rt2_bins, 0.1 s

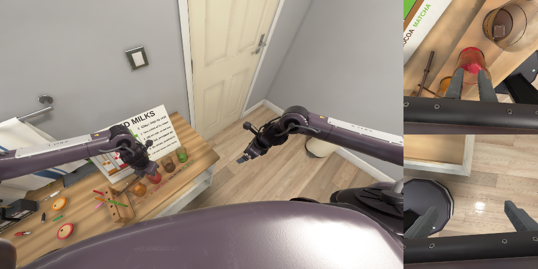R 388 -276 166, 20 16 -97, 64 -77 0, 110. L 388 188 106, 0 0 -100, -47 -88 0, 23. Base. Camera 126 -14 745, 57 -10 -82, -18 -98 0

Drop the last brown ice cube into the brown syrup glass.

0 128 128 128 128 128 128 0 128 129 137 128 128 128 201 128 128 128
